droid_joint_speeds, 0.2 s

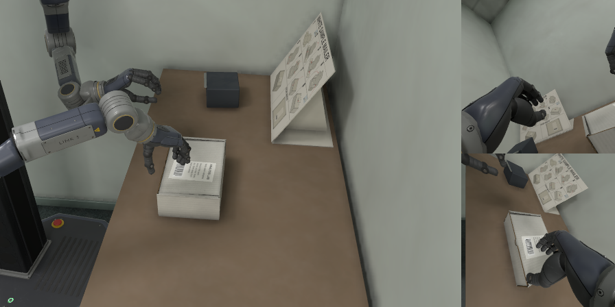R joints 58 55 -85 97 67 -63 -20, 486 -148 135, 1 0 -100, 61 79 1, 61, tips 15 10 125, 21 86 125, 4 86 125, -12 84 122, -28 87 109. L joints -57 -21 -3 101 70 73 -71, 397 81 182, 92 13 -38, -37 -10 -92, 16, tips 15 -32 125, 21 -62 126, 4 -62 126, -13 -63 122, -28 -65 109. Torso joints 640. Base. Camera 766 -1025 895, -10 78 -62, 99 16 4

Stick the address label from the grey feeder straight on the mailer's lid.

[0.81, -0.10, -0.05, 0.35, 0.16, -0.04, -0.25, 0.37, 0.000, 0.000, 0.000, 0.000, 0.000, 0.000, 0.000, 0.000, 0.000, 0.000, 0.000, 0.000, 0.000, 0.000, 0.000, 0.00, 0.00, 0.01, -0.02, 0.00, 0.00, 0.01, 0.84, 0.000, 0.000, 0.000, 0.000, 0.000, 0.000, 0.000, 0.000, 0.000, 0.000, 0.000, 0.000, 0.000, 0.000, 0.000, 0.004, 0.000, 0.000, 0.00]
